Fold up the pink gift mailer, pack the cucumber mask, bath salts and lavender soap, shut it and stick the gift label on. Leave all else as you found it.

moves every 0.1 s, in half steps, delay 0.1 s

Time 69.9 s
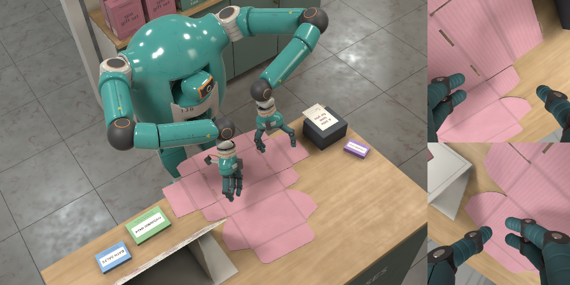C550 R490835474509592461532534588015t500483646i512516647m488515647e412770485 L527837522520596481596476484086t500556646i512452646m488453646e562759587

R520504522519442503500e487508497 L473506517515534500500t500492500i500514485m500514485
R518512522520442505500 L491506506506514500500t500491498i500512487m500512488
R519506520520442505500 L500500500t500490494i500504493m500503493
R520508522520442505500 Lt500490491i500503498m500503498
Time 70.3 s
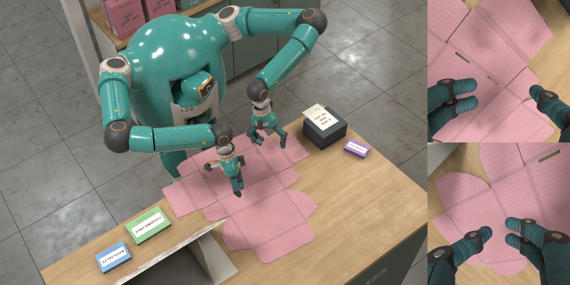C550 R495836479518596481489521597015t500483646i512516647m488515647e409772484 L522838525517598485590479463059t500546645i512469632m488470632e561758586

R520508524520442505500 Lt500489487i500503499
R520508522520444505500 Lt500489489m500503500
R514506513513462503500 Lt500495499i500502499m500504499
R506502507504484501500 Lt500504503i500501500m500501500
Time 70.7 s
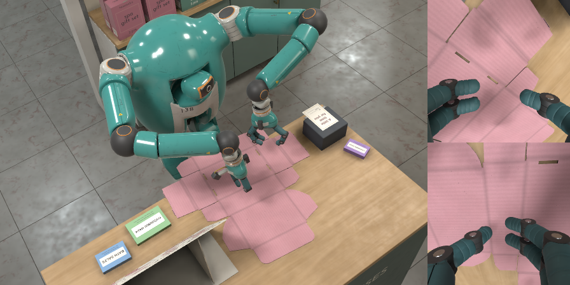C550 R499838484518598503450506587015t500483646i512516647m488515647e413777484 L522838525516598485591479463043t500531631i512472630m488472631e561758586

R500500502500496500500 Lt500500498
R500500500 Lt500498496
Lt500496496
Lt500500499i500501500m500501500 B493502497
